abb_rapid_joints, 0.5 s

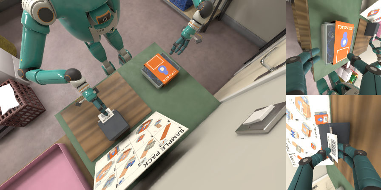R joints 27 57 -9 127 -162 63 48, 561 -318 86, 86 0 -51, -51 1 -86, 12, tips 0 -15 146, 12 14 147, -12 14 147. L joints 73 71 -46 89 -64 70 -62, 543 200 104, 2 -64 -77, 1 -77 64, 70, tips 0 44 145, 12 -43 146, -12 -43 147. Torso joints 414. Base. Camera 800 -234 759, -26 18 -95, 65 76 -4
T_ROB_R: MoveAbsJ [26.7,57.2,-8.8,126.6,-162.4,62.8,48.3], vmax, fine, tool0;
T_ROB_R: g_MoveTo 12.2;
T_ROB_R: Set_thumb [0.0,-15.2,145.6];
T_ROB_R: Set_index [11.5,14.0,146.8];
T_ROB_R: Set_middle [-11.5,14.3,146.8];
T_ROB_L: MoveAbsJ [72.6,70.9,-45.7,89.4,-64.5,70.1,-62.0], vmax, fine, tool0;
T_ROB_L: g_MoveTo 70.4;
T_ROB_L: Set_thumb [0.0,44.4,145.1];
T_ROB_L: Set_index [11.5,-43.2,146.3];
T_ROB_L: Set_middle [-11.5,-43.0,146.6];
Set_torso [414.0];
Set_base [0.0,0.0,0.0];

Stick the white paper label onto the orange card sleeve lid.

T_ROB_R: MoveAbsJ [27.2,57.7,-8.4,127.0,-161.6,63.4,48.3], vmax, fine, tool0;
T_ROB_R: g_MoveTo 12.4;
T_ROB_R: Set_thumb [0.0,-15.1,145.8];
T_ROB_R: Set_index [11.5,13.9,146.9];
T_ROB_R: Set_middle [-11.5,14.5,147.0];
T_ROB_L: g_MoveTo 70.5;
T_ROB_L: Set_thumb [0.0,44.3,145.9];
T_ROB_L: Set_index [11.5,-42.8,146.6];
T_ROB_L: Set_middle [-11.5,-42.5,146.2];
Set_base [0.0,0.1,0.0];
